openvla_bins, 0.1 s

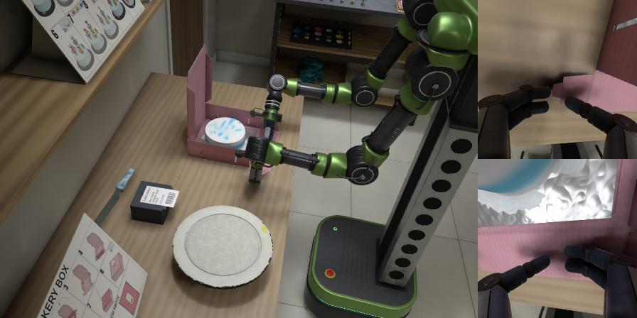R 115 -71 1888, -9 85 52, 20 -49 85, 19, tips 0 -19 129, 12 17 130, -12 17 130. L 68 66 1712, -3 66 75, 22 -73 65, 19, tips 0 19 130, 12 -17 130, -12 -18 130. Base. Camera 1221, 5 -74 -68

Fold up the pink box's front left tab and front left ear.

128 128 128 128 128 128 57 128 128 128 128 128 128 128 129 128 127 133 131 123 127 129 39 128 128 128 128 128 128 128 128 128 128 128 128
